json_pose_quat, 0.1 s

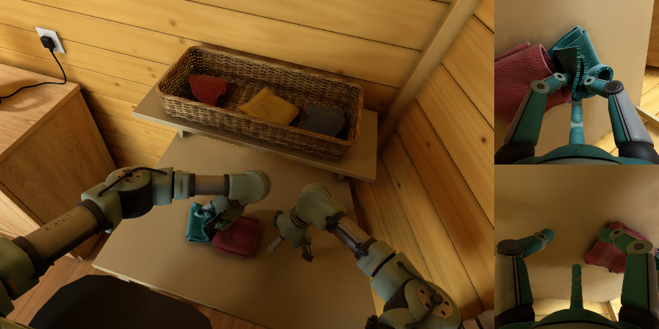R 503 -224 71, 0 17 -99, -3 98 17, 76, tips 0 -46 147, 39 23 146, -40 23 147. L 505 -9 72, -3 44 -90, -22 87 44, 11, tips 0 12 147, 12 -7 147, -13 -7 148. Base. Camera 118 -174 874, 60 13 -79, 29 -95 7
{"right": {"position": [0.503, -0.224, 0.071], "rotation": [0.000, -0.016, 0.996, 0.086], "gripper": 0.076, "thumb": [0.000, -0.046, 0.147], "index": [0.039, 0.023, 0.146], "middle": [-0.040, 0.023, 0.147]}, "left": {"position": [0.505, -0.009, 0.072], "rotation": [0.009, -0.111, 0.968, 0.227], "gripper": 0.011, "thumb": [0.000, 0.012, 0.147], "index": [0.012, -0.007, 0.147], "middle": [-0.013, -0.007, 0.148]}, "base": [0.000, 0.000, 0.000]}

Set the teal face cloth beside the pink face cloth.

{"right": {"index": [0.040, 0.023, 0.146]}, "left": {"position": [0.507, -0.014, 0.071], "rotation": [0.009, -0.111, 0.970, 0.216], "gripper": 0.053, "thumb": [0.000, 0.038, 0.145], "index": [0.033, -0.019, 0.145], "middle": [-0.033, -0.019, 0.145]}}
